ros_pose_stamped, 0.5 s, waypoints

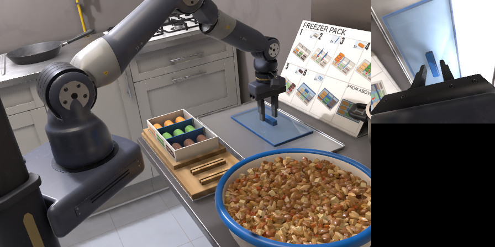R 606 -247 801, 0 0 -100, -84 55 0, 36. Base. Camera -454 -709 1347, 72 55 -43, 54 -83 -14
pose: {position: {x: 0.6056, y: -0.2473, z: 0.8007}, orientation: {x: -0.476, y: 0.879, z: 0.001, w: 0.001}}
gripper: {position: 0.0361}
base: {forward: 0.0000, left: 0.0000, turn_left: 0.000}

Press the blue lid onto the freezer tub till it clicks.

pose: {position: {x: 0.6053, y: -0.2470, z: 0.7929}, orientation: {x: -0.480, y: 0.877, z: 0.001, w: 0.000}}
gripper: {position: 0.0071}
base: {forward: 0.0002, left: 0.0001, turn_left: 0.000}
